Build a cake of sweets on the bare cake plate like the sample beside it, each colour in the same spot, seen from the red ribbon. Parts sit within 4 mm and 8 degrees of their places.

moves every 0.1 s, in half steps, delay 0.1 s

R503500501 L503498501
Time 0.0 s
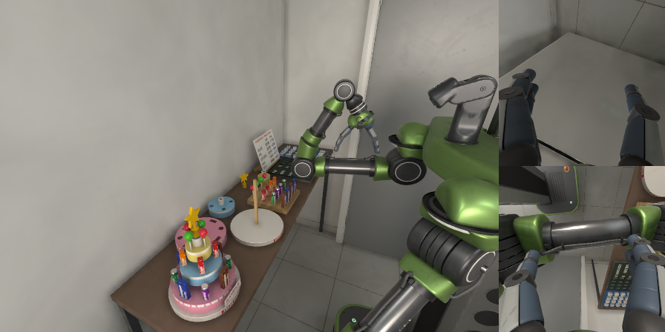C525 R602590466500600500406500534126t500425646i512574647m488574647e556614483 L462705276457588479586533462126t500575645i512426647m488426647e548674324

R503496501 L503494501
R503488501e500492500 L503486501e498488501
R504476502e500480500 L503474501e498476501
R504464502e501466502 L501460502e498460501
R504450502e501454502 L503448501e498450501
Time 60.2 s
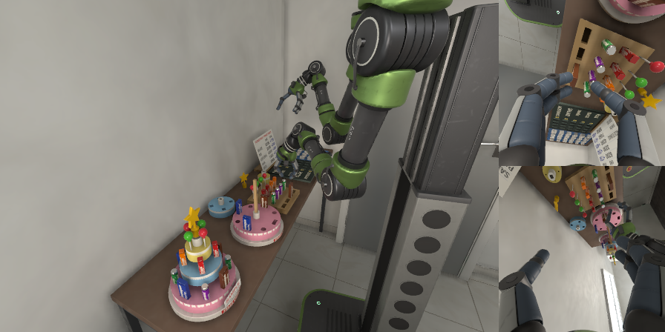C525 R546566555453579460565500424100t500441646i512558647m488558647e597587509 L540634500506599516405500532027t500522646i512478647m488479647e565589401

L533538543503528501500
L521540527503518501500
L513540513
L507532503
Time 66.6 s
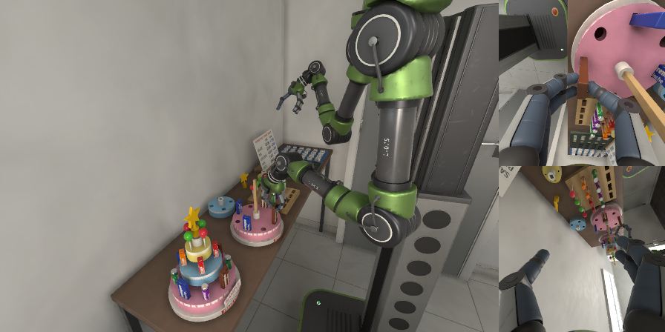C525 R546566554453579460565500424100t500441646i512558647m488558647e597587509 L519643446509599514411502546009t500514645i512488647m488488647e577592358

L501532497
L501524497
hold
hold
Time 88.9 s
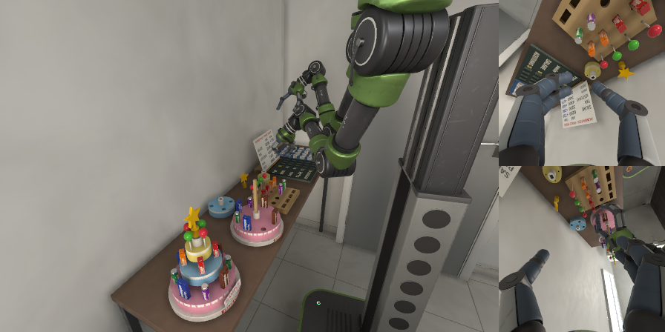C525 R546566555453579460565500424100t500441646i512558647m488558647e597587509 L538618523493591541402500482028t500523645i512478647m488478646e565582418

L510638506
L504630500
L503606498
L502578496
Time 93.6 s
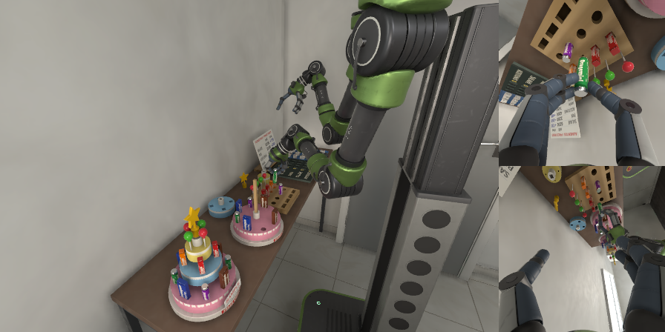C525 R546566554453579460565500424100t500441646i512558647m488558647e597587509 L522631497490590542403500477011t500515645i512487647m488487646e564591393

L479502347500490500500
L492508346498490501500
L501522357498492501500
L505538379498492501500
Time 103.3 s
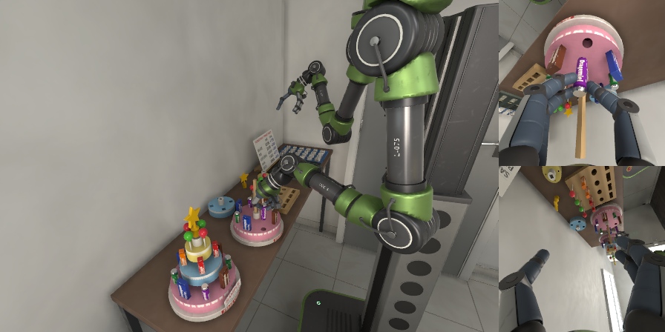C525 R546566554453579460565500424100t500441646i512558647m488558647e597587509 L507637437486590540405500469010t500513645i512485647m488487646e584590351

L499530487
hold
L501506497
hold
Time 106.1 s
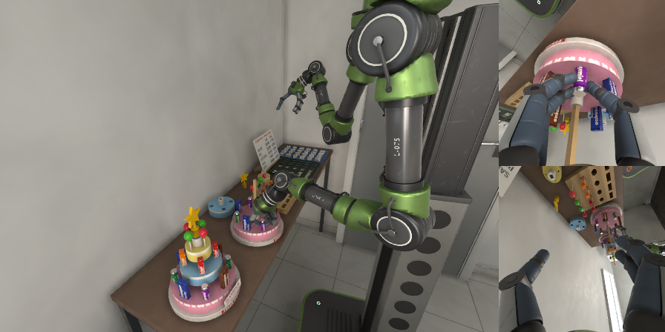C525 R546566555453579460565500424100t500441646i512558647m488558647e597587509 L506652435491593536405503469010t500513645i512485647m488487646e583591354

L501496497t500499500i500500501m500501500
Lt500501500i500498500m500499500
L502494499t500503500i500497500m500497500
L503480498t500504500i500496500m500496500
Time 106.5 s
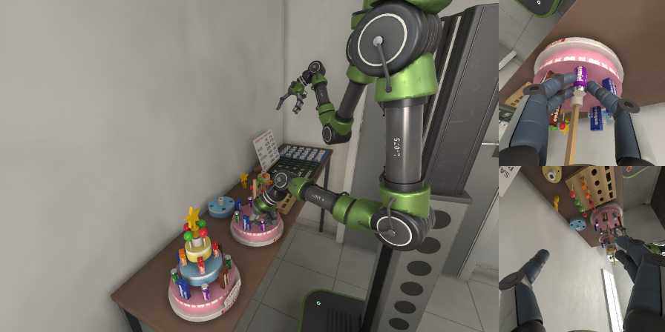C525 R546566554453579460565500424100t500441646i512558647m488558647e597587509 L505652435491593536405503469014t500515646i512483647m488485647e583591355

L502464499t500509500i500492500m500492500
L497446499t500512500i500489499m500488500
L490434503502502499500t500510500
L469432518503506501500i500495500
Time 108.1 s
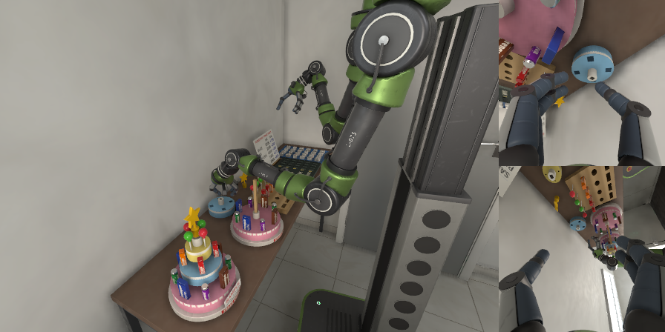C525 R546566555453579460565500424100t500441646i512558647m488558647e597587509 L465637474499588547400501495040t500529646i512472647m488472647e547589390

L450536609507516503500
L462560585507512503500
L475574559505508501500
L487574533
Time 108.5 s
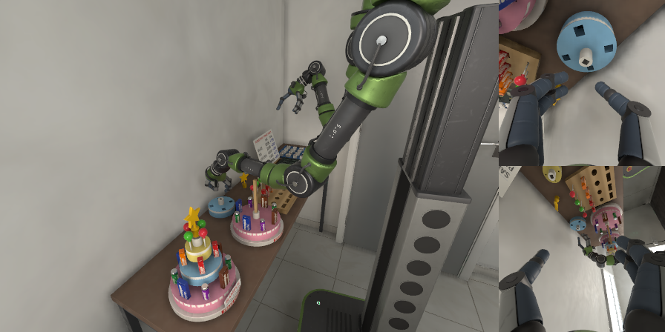C525 R546566555453579460565500424100t500441646i512558647m488558647e597587509 L458644489502587549400500503040t500529646i512472647m488472647e537583402

L497560514503502501500
L499538503
hold
hold
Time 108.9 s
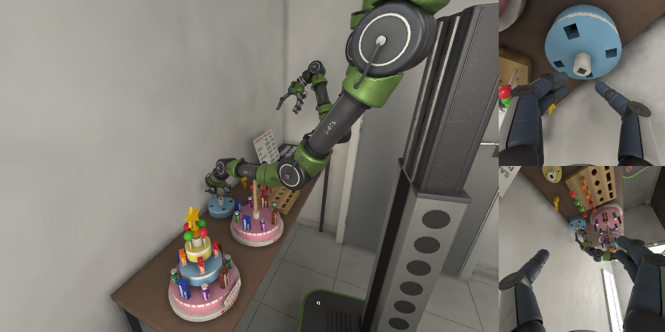C525 R546566554453579460565500424100t500441646i512558647m488558647e597587509 L457652491502587550400500504040t500529646i512472647m488472647e534581405

hold
hold
hold
L503514498
L503528498
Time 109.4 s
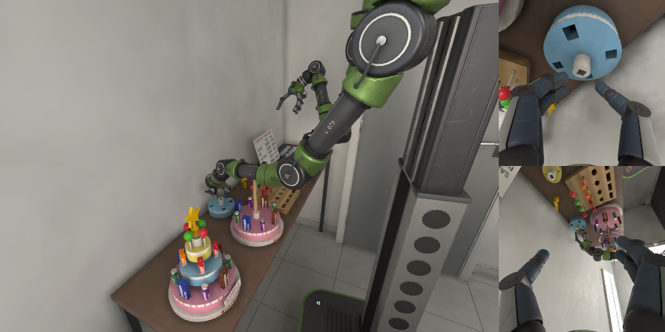C525 R546566555453579460565500424100t500441646i512558647m488558647e597587509 L457653491502587550400500504040t500529646i512472647m488472647e534580405

L503538498
L502540496
L502534496
L502528496
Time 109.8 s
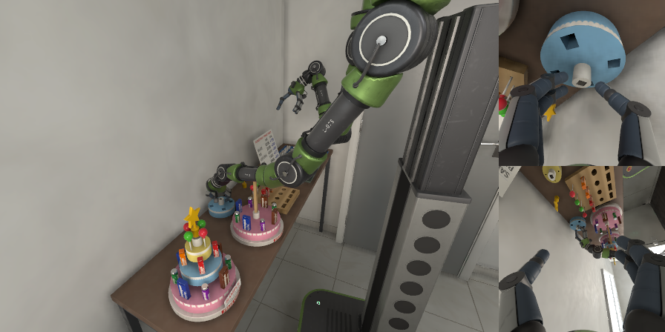C525 R546566555453579460565500424100t500441646i512558647m488558647e597587509 L457659491502587550400500504040t500529646i512472647m488472647e532579407

L501518497
hold
hold
hold
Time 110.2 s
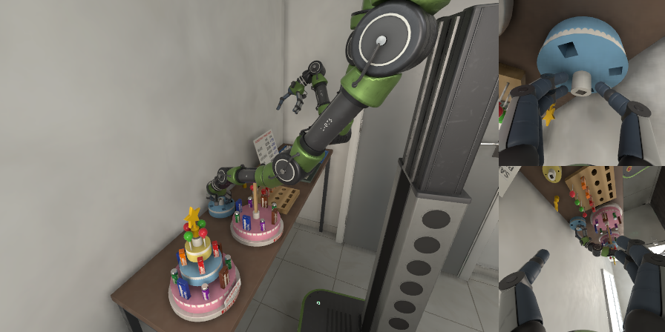C525 R546566554453579460565500424100t500441646i512558647m488558647e597587509 L457661491502587550400500504040t500529646i512472646m488472647e531578408

hold
Lt500495500i500504500m500504500
Li500505500m500505500
Lt500495500m500505500
Lt500495500i500505500m500505500
Lt500495500i500505500m500505500
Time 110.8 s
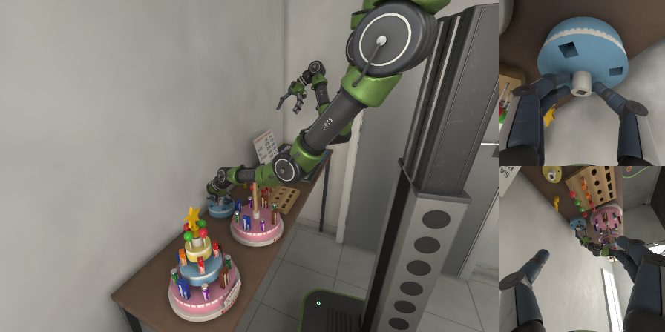C525 R546566554453579460565500424100t500441646i512558647m488558647e597587509 L457661491502587550400500504031t500524646i512475647m488477647e531578408

Lt500495500i500505500m500505500
Lt500500499i500505500m500505500
Li500501500m500505500
Lt500494498i500503499m500503499
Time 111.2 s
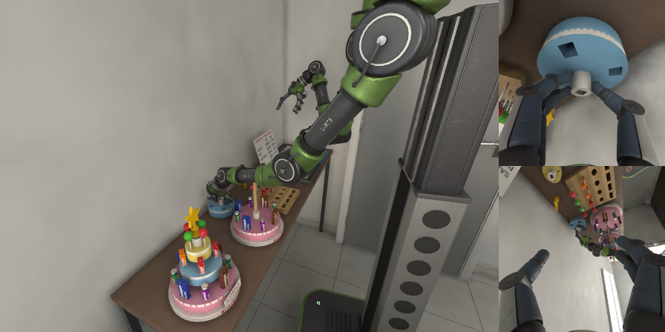C525 R546566554453579460565500424100t500441646i512558647m488558647e597587509 L457661491502587550400500504025t500522645i512478647m488482647e531578408

Lt500486496i500508497m500508497
Lt500479493i500514496m500512495
Lt500479492i500516495m500514495
L502494496i500513496m500516494
L502482496t500482493
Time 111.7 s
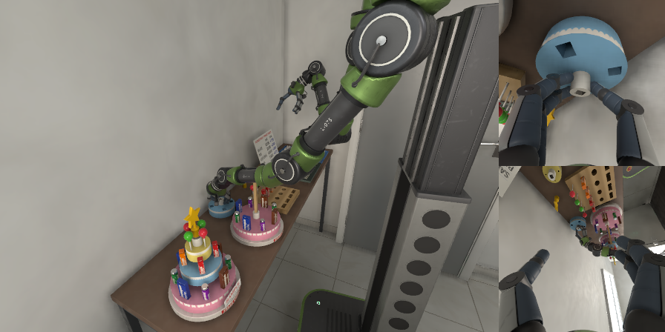C525 R546566555453579460565500424100t500441646i512558647m488558647e597587509 L457662491502587550400500504020t500518645i512480646m488482647e531578408

L503462498t500485494i500511497m500514495
L509438499t500488496i500509498m500512496
L520416498497498499500
L533394492t500487495i500510497m500513495
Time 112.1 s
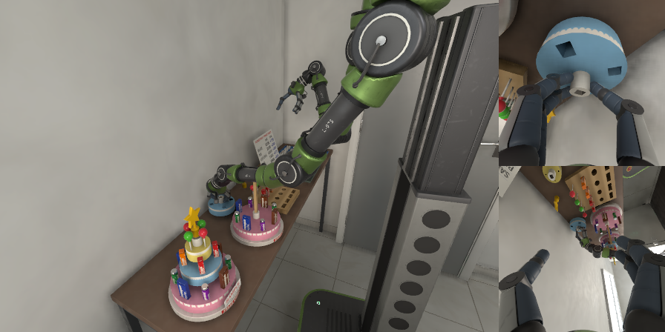C525 R546566555453579460565500424100t500441646i512558647m488558647e597587509 L458656491502587550400500504020t500518645i512480646m488481647e534581405

L544380488t500485494i500511496m500514495
L552370481499498498500t500483493i500513495m500515494
L552366478498498497500t500482492m500516493
L553364476m500516494
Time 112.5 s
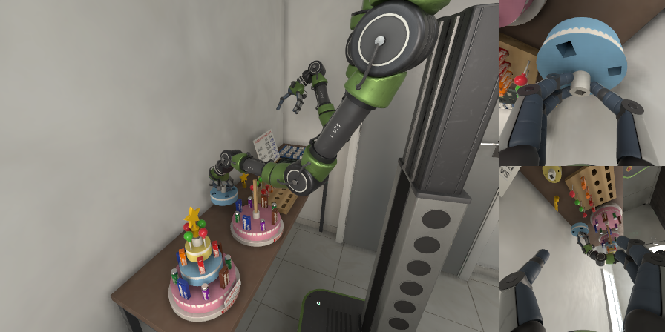C525 R546566555453579460565500424100t500441646i512558647m488558647e597587509 L464638490501587549400500502020t500518645i512480646m488482646e542586399

L553364476498498497500
L556366474
L560368471500500496500
L566378463
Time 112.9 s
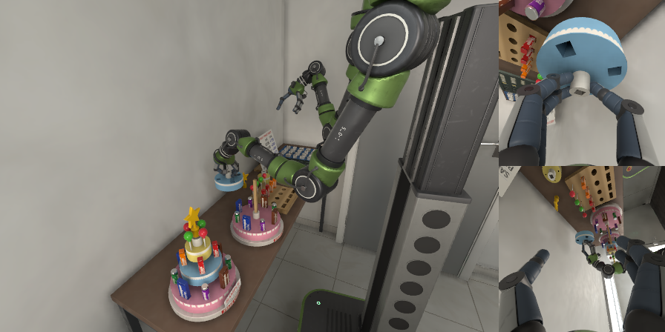C525 R546566555453579460565500424100t500441646i512558647m488558647e597587509 L472617486502588548400502501020t500518644i512480646m488481646e546588396

L573390454501504497500
L577414433502506499500
L580436415503508501500
L581454398501508502500
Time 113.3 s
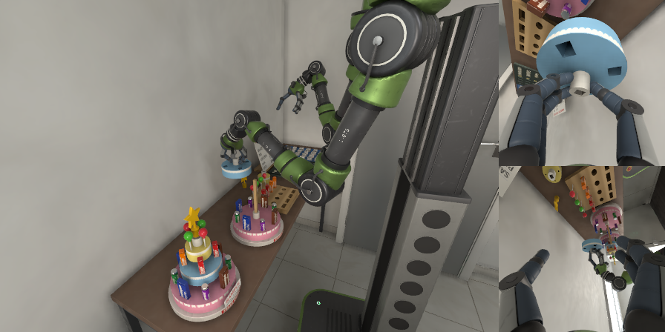C525 R546566555453579460565500424100t500441646i512558647m488558647e597587509 L483601479503587548400503503020t500518644i512480646m488481646e551590391

L579466390502510503500
L570474395502510503500
L561480408
L545490431501506502500
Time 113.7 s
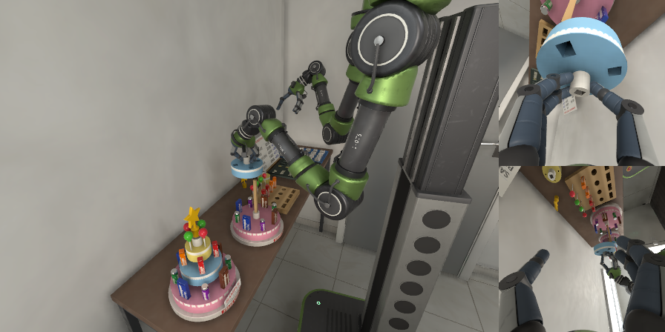C525 R546566554453579460565500424100t500441646i512558647m488558647e597587509 L496595461504587549400500508020t500518644i512480646m488481646e561593379

L532500453
L519516473
L510526485
L504524491
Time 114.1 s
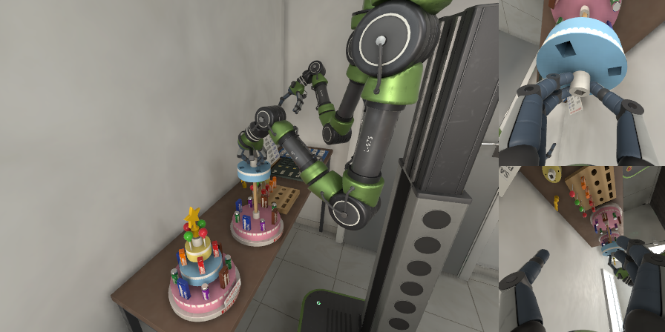C525 R546566555453579460565500424100t500441646i512558647m488558647e597587509 L500596456505587549400500509020t500518644i512480646m488481646e566594374

hold
Lt500489496i500510497m500512496
hold
hold
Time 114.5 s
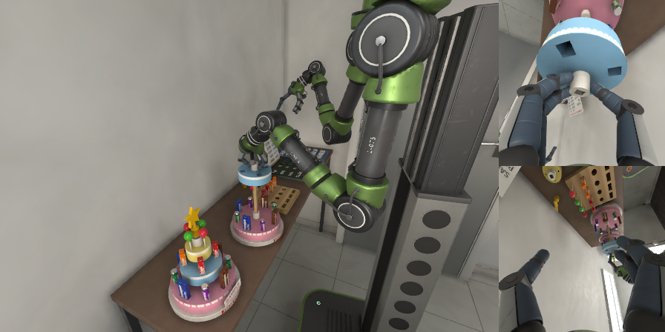C525 R546566554453579460565500424100t500441646i512558647m488558647e597587509 L500598455505587549400500509020t500518645i512480646m488481646e567594373

L500502500499502498500
L498506501496504498500
L497510499495506496500
L497512499
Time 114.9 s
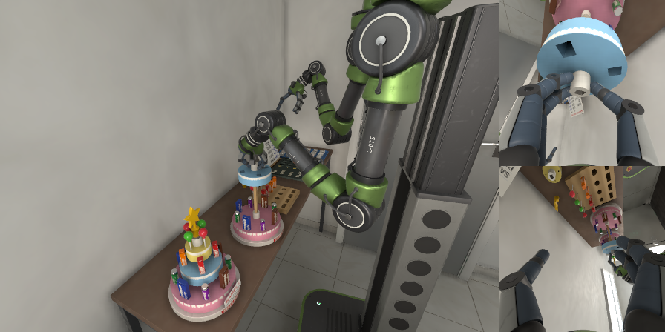C525 R546566555453579460565500424100t500441646i512558647m488558647e597587509 L500599456507587548401501511020t500518645i512480646m488481646e566594374

L499516498
L501518497
L502526496
L502536496
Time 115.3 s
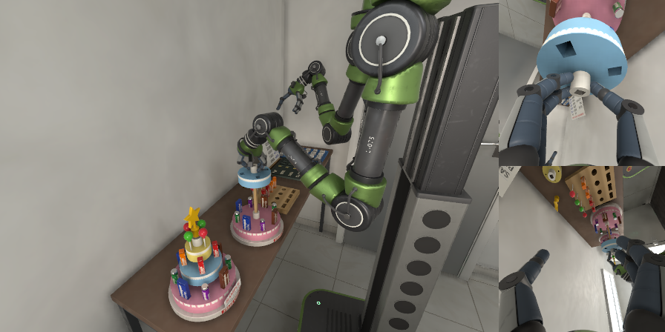C525 R546566555453579460565500424100t500441646i512558647m488558647e597587509 L500602456508588547401502512020t500518645i512480646m488481646e566594373

L501554497
L501574497
L501594497
L502606496
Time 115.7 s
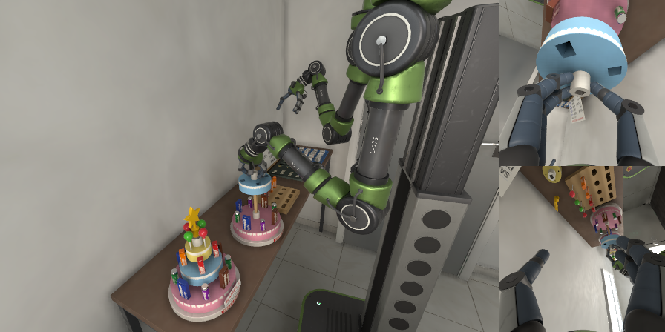C525 R546566554453579460565500424100t500441646i512558647m488558647e597587509 L500612456508588547401503512020t500518645i512480646m488481646e570594370

L501614497
L501616497
L501606497t500488496i500511496m500513495
L502590496i500510497m500512496
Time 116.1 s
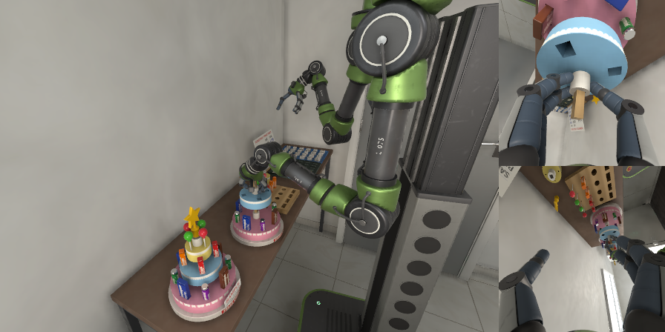C525 R546566554453579460565500424100t500441646i512558647m488558647e597587509 L500630456508588547401503512020t500518645i512480646m488481646e573594367

L501568497
L501550497
L501530497
hold
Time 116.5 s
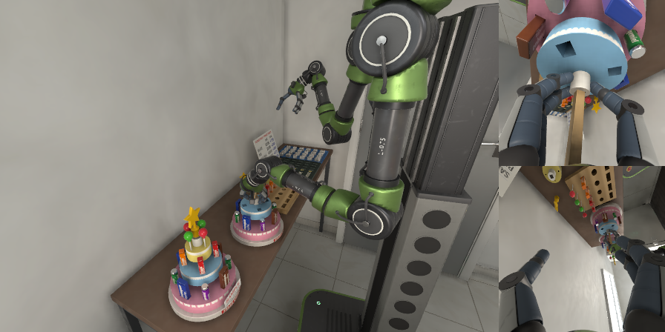C525 R546566555453579460565500424100t500441646i512558647m488558647e597587509 L500639456508588547401502512021t500518645i512480646m488481646e574593366

L501504497498500501500
hold
Li500511496m500513495
Li500510497m500512496
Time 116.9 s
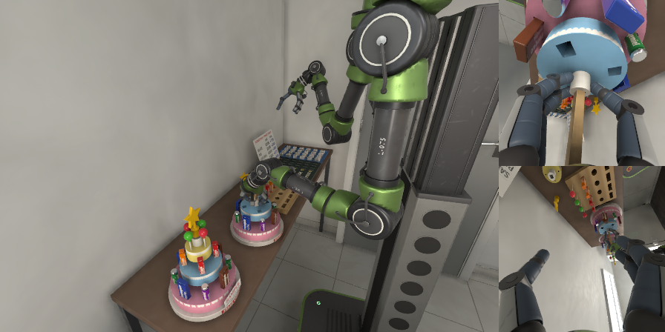C525 R546566555453579460565500424100t500441646i512558647m488558647e597587509 L500640456508588546401502512020t500518645i512480646m488482646e574593366

Lt500491497i500508497m500509497
Lt500497499i500503499m500503499
L501498497t500501500i500499500m500499500
Lt500502500i500498500m500498500
L501494497t500503500i500497500m500497500
L499482491t500504500i500496500m500496500
L500466484t500507500i500494500m500494500
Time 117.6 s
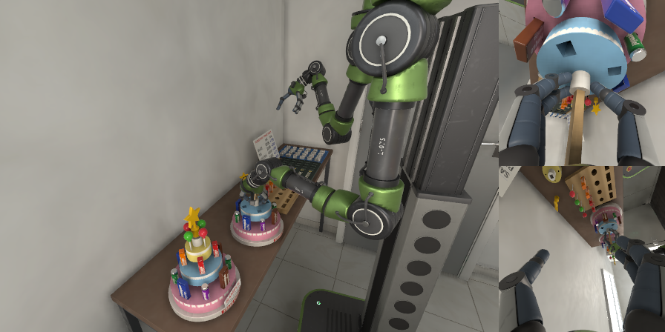C525 R546566555453579460565500424100t500441646i512558647m488558647e597587509 L499639456508588546401502512028t500522645i512476646m488478647e574593366

L499450475i500497500
L498434469
L496414465
L496394465
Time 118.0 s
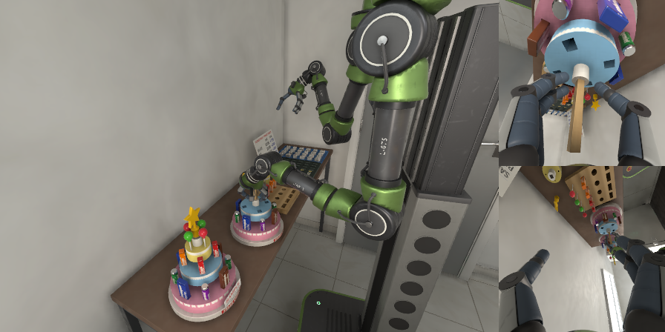C525 R546566554453579460565500424100t500441646i512558647m488558647e597587509 L499628451507588546401502512037t500528645i512473646m488473647e575593365

L497388476
L500392493499498498500
L509410527495492499500
L516426562490486499500
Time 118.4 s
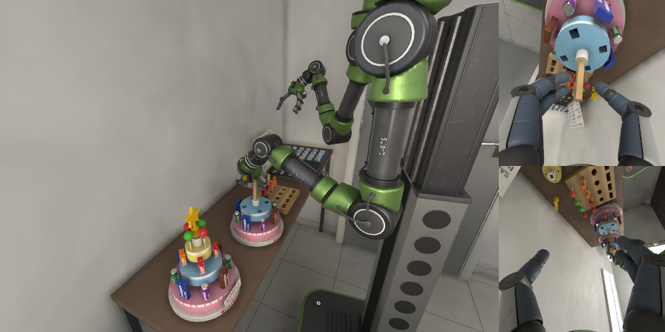C525 R546566554453579460565500424100t500441646i512558647m488558647e597587509 L499614450507588546401503511037t500528645i512473646m488473647e572594368

L523446598484478500500
L530462624481472500500
L534478640477466500500
L537490648477464500500
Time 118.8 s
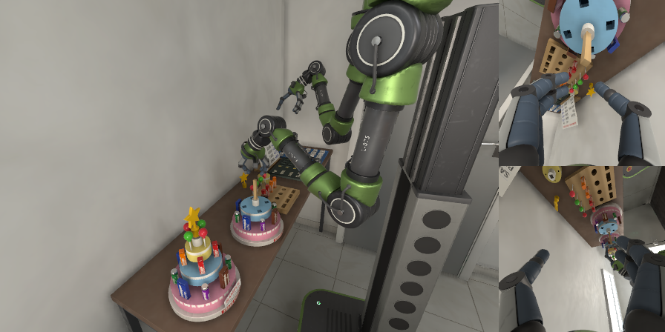C525 R546566554453579460565500424100t500441646i512558647m488558647e597587509 L502607467502593538400503497037t500528645i512473646m488473647e562593382

L536510646478466502500
L534530640478466502500
L531560623482470501500
L528588602484476500500
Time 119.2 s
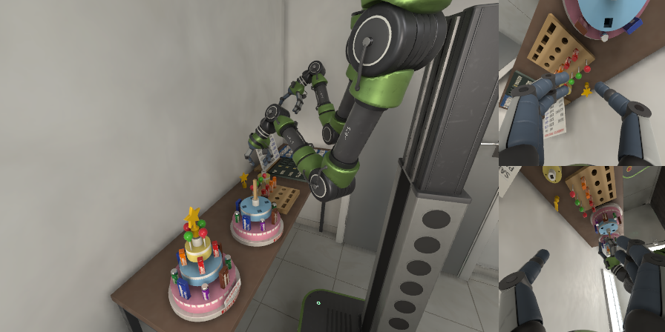C525 R546566555453579460565500424100t500441646i512558647m488558647e597587509 L507611489496597526402501479038t500528645i512473646m488473647e556587403

L520616572488484500500
L512632544493490500500
L508636521
L506632506
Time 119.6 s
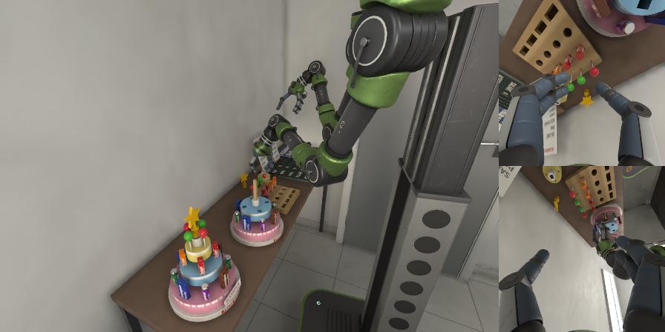C525 R546566555453579460565500424100t500441646i512558647m488558647e597587509 L509630499494598520404500471038t500528645i512473646m488473647e556584411

L503608498
L502580496
L501548497
hold
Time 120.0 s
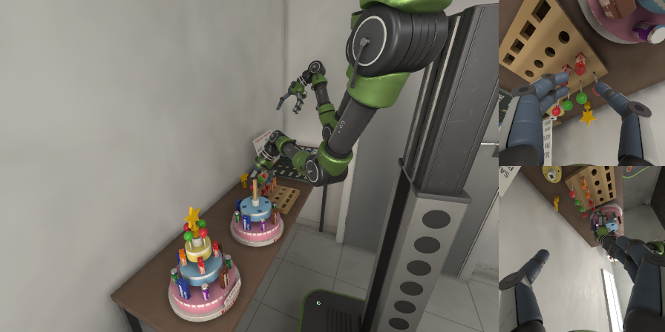C525 R546566554453579460565500424100t500441646i512558647m488558647e597587509 L509645499494598520404500471038t500528645i512473646m488473647e556584411

hold
hold
hold
L501512497500498500500t500497501i500503501m500505500
L502526496500496500500t500496501i500504501
